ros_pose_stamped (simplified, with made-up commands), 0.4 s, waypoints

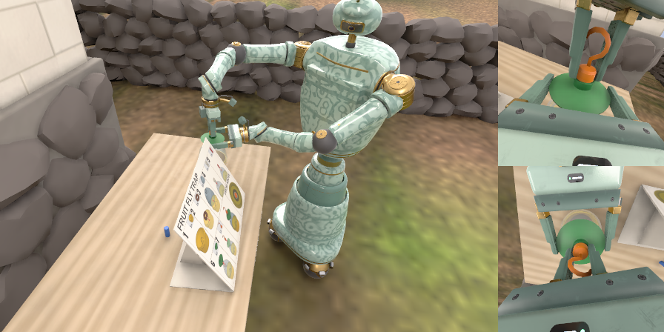R 580 -202 994, 0 -1 -100, 31 95 -1, 27. L 581 -203 958, 88 -46 -10, -46 -89 2, 98. Base. Camera 1105 699 1631, -50 -61 -62, -80 60 5
right_pose: {position: {x: 0.5802, y: -0.2015, z: 0.9944}, orientation: {x: -0.155, y: -0.988, z: 0.005, w: 0.001}}
right_gripper: {position: 0.0272}
left_pose: {position: {x: 0.5814, y: -0.2027, z: 0.9583}, orientation: {x: 0.723, y: -0.169, z: 0.649, w: 0.165}}
left_gripper: {position: 0.0977}
base: {forward: 0.0000, left: 0.0000, turn_left: 0.000}

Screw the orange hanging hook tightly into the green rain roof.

right_pose: {position: {x: 0.5796, y: -0.2011, z: 0.9947}, orientation: {x: -0.160, y: -0.987, z: 0.005, w: 0.001}}
right_gripper: {position: 0.0562}
left_pose: {position: {x: 0.5832, y: -0.2018, z: 0.9577}, orientation: {x: 0.724, y: -0.164, z: 0.651, w: 0.161}}
left_gripper: {position: 0.0940}
base: {forward: 0.0001, left: 0.0001, turn_left: 0.000}
